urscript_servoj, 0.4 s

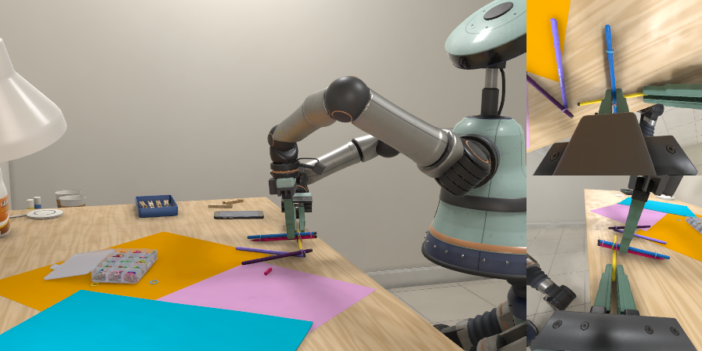R joints 92 -14 -135 37 -158 -71 73, 443 195 14, -45 80 -40, 87 49 -1, 8. L joints -47 138 37 100 124 -70 58, 427 262 26, -9 -4 -100, 38 -92 0, 7. Torso joints 126. Camera -229 1531 417, 49 -85 -17, -87 -50 0
servoj([1.6023, -0.2357, -2.3534, 0.6382, -2.7618, -1.2415, 1.2699]) # right
rq_move(231) # right
servoj([-0.8191, 2.4112, 0.6490, 1.7507, 2.1667, -1.2184, 1.0186]) # left
rq_move(233) # left
set_torso([0.126])

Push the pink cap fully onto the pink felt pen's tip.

servoj([1.6011, -0.2351, -2.3523, 0.6377, -2.7605, -1.2422, 1.2688]) # right
rq_move(254) # right
servoj([-0.8311, 2.4316, 0.6576, 1.7339, 2.1772, -1.2157, 1.0290]) # left
rq_move(255) # left
